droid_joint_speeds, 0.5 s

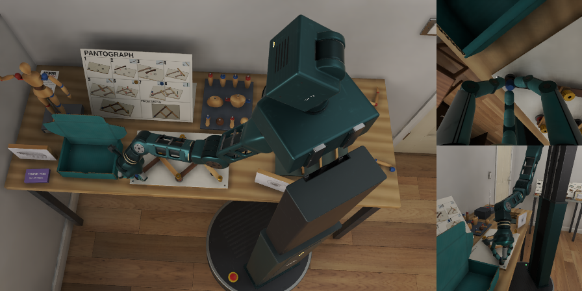R joints -47 24 58 30 -52 131, 376 380 846, 0 0 -100, -10 -100 0, 20, tips 0 -17 151, 17 10 151, -16 9 151. Torso joints 812. Base. Camera -245 355 2328, 36 -19 -92, -48 -88 0

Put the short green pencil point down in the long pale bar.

[0.03, -0.12, 0.40, -0.01, -0.34, -0.19, 0.83, 0.000, -0.005, 0.002, 0.000, 0.001, 0.003, -0.002, 0.002, 0.002, 0.000, 0.000, 0.000, 0.000]
